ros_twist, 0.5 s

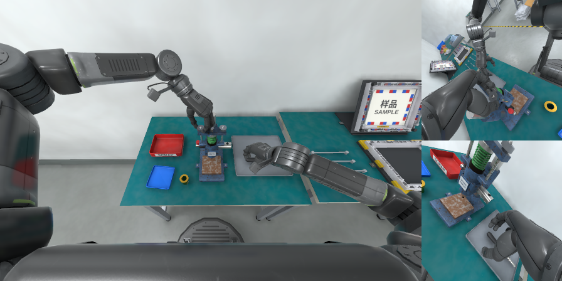R 361 -175 911, 0 0 -100, 94 35 0, 50, tips 15 14 124, 23 79 125, 6 79 125, -10 40 66, -21 39 59. L 429 37 1056, -1 1 -100, 39 92 1, 18, tips 15 -29 124, 24 -61 125, 6 -63 125, -10 -43 56, -22 -42 51. Base. Head 0 52. Camera 70 0 1443, 61 0 -79, 0 -100 0

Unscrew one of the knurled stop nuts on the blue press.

right_twist: {linear: {x: 0.000, y: 0.000, z: 0.000}, angular: {x: 0.00, y: 0.00, z: 0.00}}
right_gripper: {position: 0.050}
right_thumb: {thumb_x: 0.000, thumb_y: 0.000, thumb_z: 0.000}
right_index: {index_x: 0.000, index_y: 0.000, index_z: 0.000}
right_middle: {middle_x: 0.000, middle_y: 0.000, middle_z: 0.000}
right_ring: {ring_x: 0.000, ring_y: 0.000, ring_z: 0.000}
right_little: {little_x: 0.000, little_y: 0.000, little_z: 0.000}
left_twist: {linear: {x: -0.002, y: 0.000, z: 0.000}, angular: {x: 0.00, y: -0.01, z: 1.59}}
left_gripper: {position: 0.003}
left_thumb: {thumb_x: 0.000, thumb_y: -0.003, thumb_z: -0.002}
left_index: {index_x: -0.001, index_y: 0.002, index_z: -0.001}
left_middle: {middle_x: 0.000, middle_y: 0.002, middle_z: -0.001}
left_ring: {ring_x: 0.000, ring_y: 0.000, ring_z: 0.000}
left_little: {little_x: 0.000, little_y: 0.000, little_z: 0.000}
cmd_vel: {linear: {x: 0.000, y: 0.000}, angular: {z: 0.000}}
head: {pan: 0.00, tilt: 0.00}
